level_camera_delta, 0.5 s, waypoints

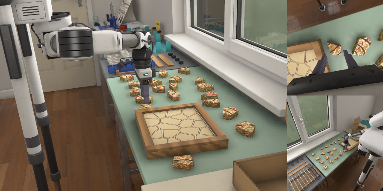R -27 477 1204, 0 100 0, -18 0 98, 53. Base. Camera 542, -3 37 93, 100 7 0

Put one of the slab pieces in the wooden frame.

R495538501500498500500 B500500500
